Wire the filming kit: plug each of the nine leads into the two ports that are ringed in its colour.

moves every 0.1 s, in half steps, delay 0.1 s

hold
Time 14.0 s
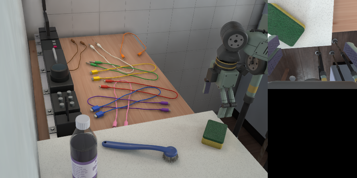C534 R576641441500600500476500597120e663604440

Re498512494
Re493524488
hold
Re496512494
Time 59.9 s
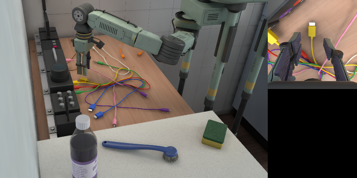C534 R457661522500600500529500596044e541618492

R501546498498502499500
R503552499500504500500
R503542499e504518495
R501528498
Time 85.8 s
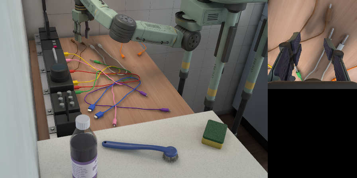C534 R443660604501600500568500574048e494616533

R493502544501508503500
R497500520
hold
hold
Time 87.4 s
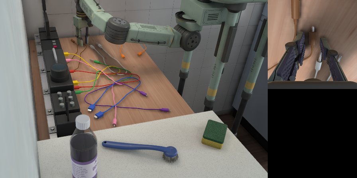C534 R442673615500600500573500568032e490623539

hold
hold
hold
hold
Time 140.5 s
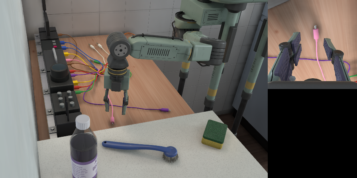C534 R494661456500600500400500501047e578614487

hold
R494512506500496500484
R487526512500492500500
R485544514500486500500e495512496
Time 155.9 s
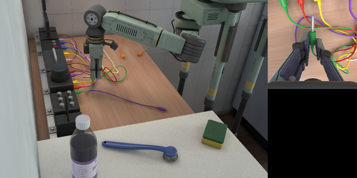C534 R472655499501600501481499598012e558613488

R503506395497474501500e510508497
R501522407498482499500e501514496
R496534422e493520495
R491538452497498501500e493518495
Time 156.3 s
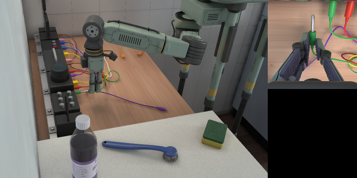C534 R472658479501600501466500594012e560615488

R491532478
R496518494
R498504499500500500500
hold
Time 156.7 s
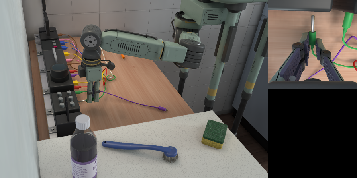C534 R471663474500600500465500594012e559618487

hold
hold
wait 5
R496500499
R492500497
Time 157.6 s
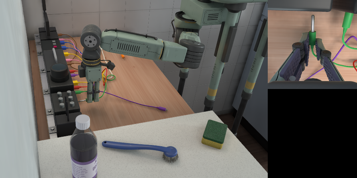C534 R471663474500600500465500594012e559618487

R489502496
R489500496
R489500496
R491500497
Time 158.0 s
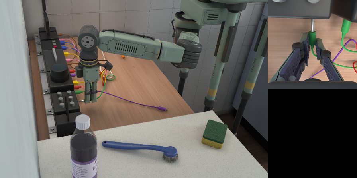C534 R468663473500600500465500594012e556618487

R489500496
R489500496
R489500496
R489500496
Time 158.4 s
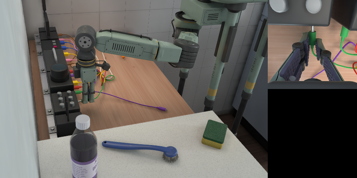C534 R466663472501600500465500594012e554619488

R487500495
R485500495499502504500
R482500496498502506500
R482500496498500506500
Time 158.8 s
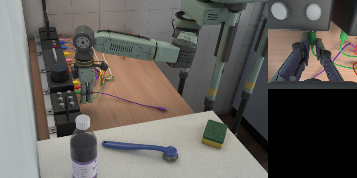C534 R465664472501600500466500594012e552619488

R480498495498500506500
R479498495497500508500
R475500493
R473498493
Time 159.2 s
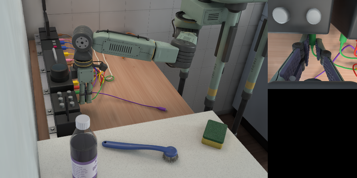C534 R464664471500600500465500594012e551619488

R475498493
R475498493
R475498493
R471498492
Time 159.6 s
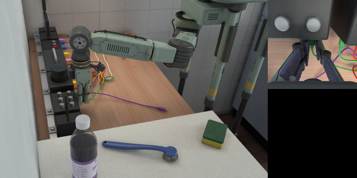C534 R462664471500600500465500594012e548620489

R467498491
R498504499500500500500
hold
hold
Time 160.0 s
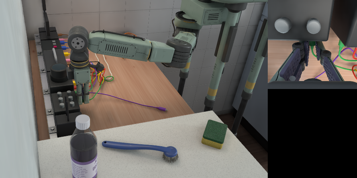C534 R462664471502600501465500594012e547620489

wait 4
R500502500
hold
hold
R500502500500500500510
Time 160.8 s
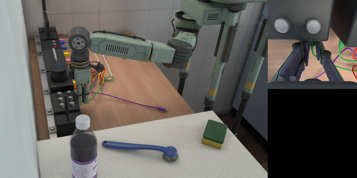C534 R462664471501600501465500594012e548620489

R500500500499500502535
R506486502
R518468504
R542460506500498500500
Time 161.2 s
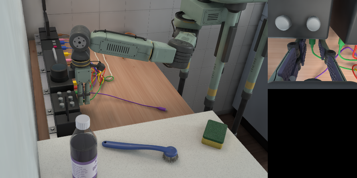C534 R462662471500600500465500594030e549620489

R568464507500492500500e567478492
R580478507500470500500e584480491
R582492508500446500500e585486494
R574504507501432498500e577494497
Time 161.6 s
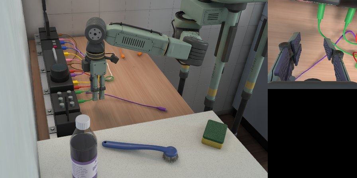C534 R474656472500600500456500590048e561616487

R566506506503426499500e565490502
R561506507503424499500e562488505
R561504507500424500500e563488507
R561504507500426500500e562490509
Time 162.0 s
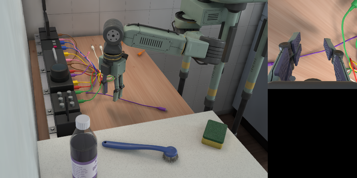C534 R489657474500600500417500556048e576614487

R561504507502424501500e561486513
R562506505503424499500e560484517
R560506504501424498500e561484519
R559504506501426498500e558482522
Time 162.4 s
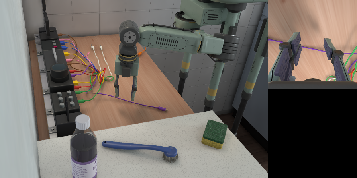C534 R503658475500600500400500497048e590611490

R559502506500426500500e559480525
R562504505500424500500e560480529
R564504505502424501500e557482531
R561506507503426499500e554510521
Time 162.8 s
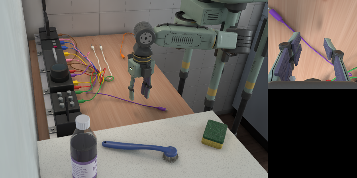C534 R516659476500600499416499445048e603607495

R562504505501424498500e556512522
R566506506500428500500e556498533
R569504507500434500500
R557504505500458500500
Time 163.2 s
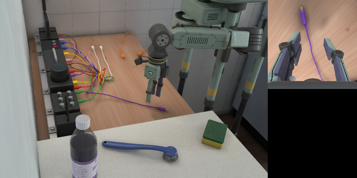C534 R530660478500600500456500410048e615607501

R539504503501480498500
R521502501
hold
hold
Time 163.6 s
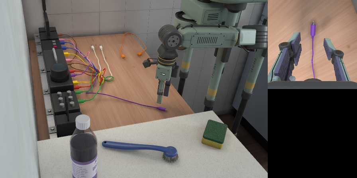C534 R537661478500600500469500405048e623606507

R500500500500500500500
R500504500500500500484
R498514499
R498530499500502500500
R499546497500504500500
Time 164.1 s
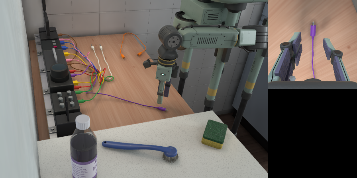C534 R537662478500600500469500405042e623607507

R501554498500506500500
R500544500e504516495
R499530502e503508499
R500512500
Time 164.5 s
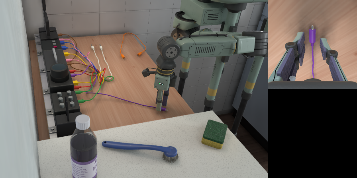C534 R537672478500600500466500406032e623612505

hold
hold
R500500500500500500469
R500500500
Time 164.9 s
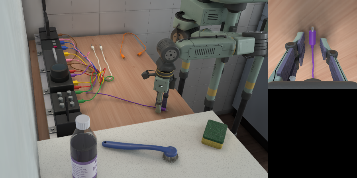C534 R537673478500600500466500406032e623612505

hold
hold
hold
hold
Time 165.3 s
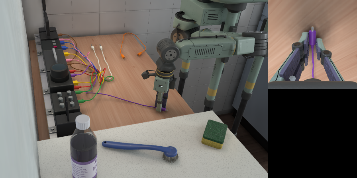C534 R537673478500600500466500406013e623612505

hold
hold
hold
hold
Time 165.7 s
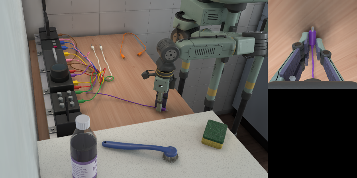C534 R537673478500600500466500406013e623612505

hold
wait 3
R501500498
hold
hold
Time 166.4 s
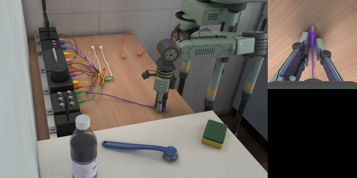C534 R537673478500600500466500406012e623612505

hold
R500480500
R499458502501500503500
R490434511501506503500
R475424523500514500500e478464501
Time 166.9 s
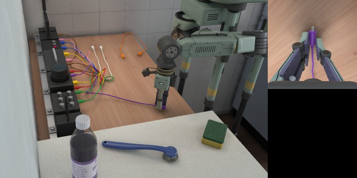C534 R537669478500600500466500406012e623611505

R454438541501526498500e463464489
R437460558500538500500
R422480570500552500500
R418494575500558500500
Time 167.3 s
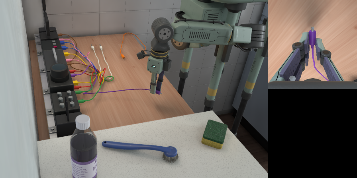C534 R528656486500600500450500413012e617604504

R416500576500562500500e422500462
R418500575500562500500e418498467
R418498577502564501500e412502467
R418500577501564503500e406504471
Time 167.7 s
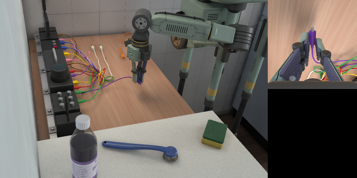C534 R513655500500600500421500438012e600604496

R418500575501562503500
R418500577502562501500
R418500575500560500500
R417500575499562502500e391504498
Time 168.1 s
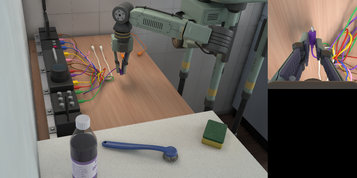C534 R494655518500600500401500486012e579605490

R416500576499564502500e390502506
R418500577501564503500e390506512
R418500577501562503500
R419500573499560502500
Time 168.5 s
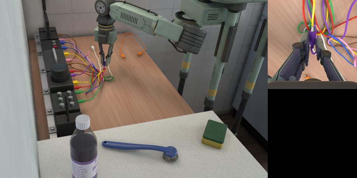C534 R476655534500600500405500532012e555606491

R416500576500562500500
R418500577500562500500e396512544
R418500575501562503500e402510550
R418498575501560503500e409510555
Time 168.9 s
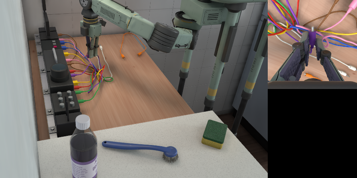C534 R461655548501600500425501566012e531609499

R419500573501552503500e413510561
R419506573499540502500e418514565
R422520564499526502500e427516563
R431536552501512503500e444520552
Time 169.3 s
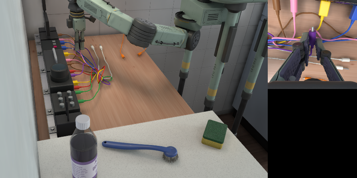C534 R442655566501600500460500592012e512611512

R454538528501504503500
R475532510
R491518501
hold
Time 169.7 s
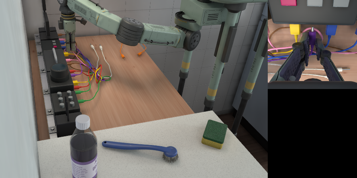C534 R432663573501600500466500594012e503615520

hold
hold
R496500499
R492502497
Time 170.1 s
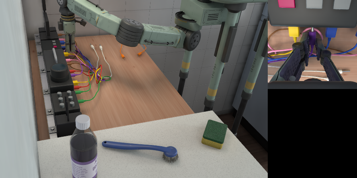C534 R431663573500600500466500594012e503615520

R490502499
R490502499
R490502499
R489500496
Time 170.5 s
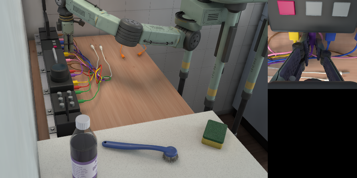C534 R429664573500600500466500594012e502616521

R489500496
R486500493499500504500
R484500492
R482500491500498506500
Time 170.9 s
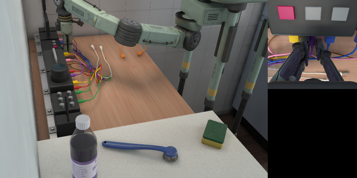C534 R428664572501600500466500594012e501616522

R478500490499498508500
R477500488
R473500486497500509500
R471500486496498511500
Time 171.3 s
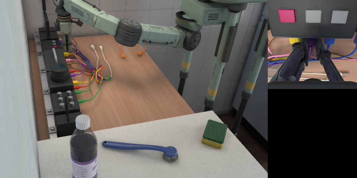C534 R428664572501600500466500594012e501617522

R471500486
R470498483
R498504499500500500500
hold
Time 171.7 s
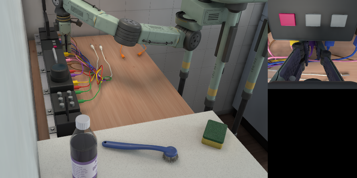C534 R427664572501600500466500594012e500617523

hold
hold
hold
hold
hold
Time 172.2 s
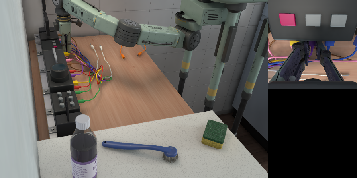C534 R427664572500600500466500594012e501617522

R500504500
hold
hold
R500500500
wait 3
R500502500500500500510
R502500501500500500535
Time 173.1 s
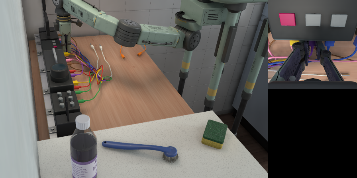C534 R427664572500600500466500594012e501617522

R507488505
R514470509
R534462523500502500500
R553464538502508501500
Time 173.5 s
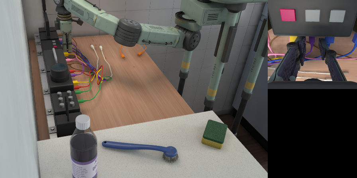C534 R428661573500600500466501594030e501616522

R558480541500532500500e515486488
R554494540500556500500e510494491
R552504539501570498500e503508492
R547506536501572498500e501516492
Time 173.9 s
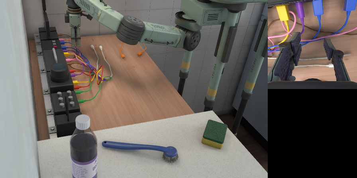C534 R439657581499600500488500599048e504613520

R545508535501574498500e497516497
R545508535501574498500e496514499
R545506535500574500500
R545506535500574500500e500500500
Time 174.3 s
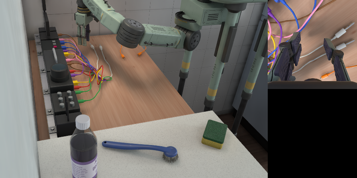C534 R448658588500600500534500594047e504616519

R545506535501574498500e503484503
R545506535501574498500e499494504
R547506536501574498500e492510506
R546508537500570500500e489516507
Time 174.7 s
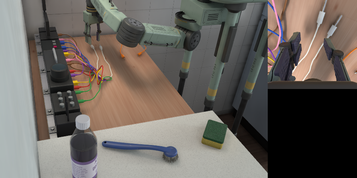C534 R459659596500600500582500557048e503615519

R540506531500548500500
R530504523501524498500
R517502512501508498500
hold
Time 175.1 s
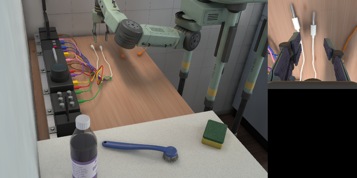C534 R467661603500600500597500524048e501618521

hold
R500500500
R500502500500500500484
R498514499
R497530497
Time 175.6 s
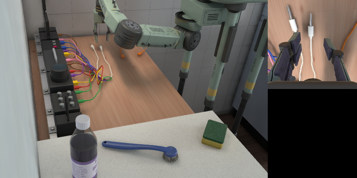C534 R468661603500600500597500523047e501618521

R495546496
R497552497
R498544499e501518492
R500530500
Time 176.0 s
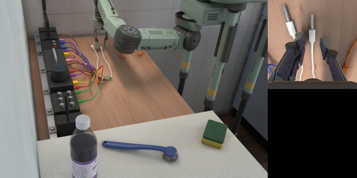C534 R467671602501600500597500523032e501623520

R500514500
hold
hold
R500498500500500500469
hold
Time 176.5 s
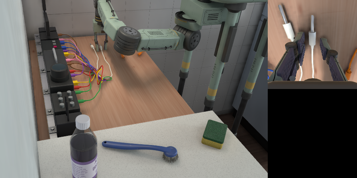C534 R467673602500600500597500523032e501624519

hold
hold
hold
hold
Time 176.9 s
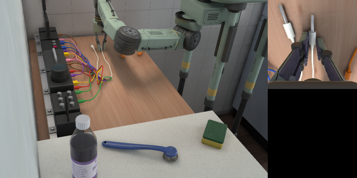C534 R467673602500600500597500523014e501624519

hold
hold
hold
hold
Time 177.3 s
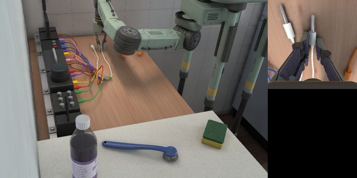C534 R467673602500600500597500523013e501624520

hold
hold
R500480500
R501458496
